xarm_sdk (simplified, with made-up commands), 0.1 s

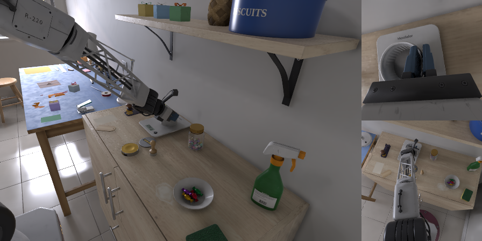R 733 265 70, 79 1 -61, -2 -100 -4, 8. Camera 227 -482 544, 52 71 -48, 82 -57 4
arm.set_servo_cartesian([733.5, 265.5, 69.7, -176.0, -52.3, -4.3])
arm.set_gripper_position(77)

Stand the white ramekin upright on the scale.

arm.set_servo_cartesian([732.5, 265.2, 67.7, -176.1, -52.2, -4.3])
arm.set_gripper_position(230)
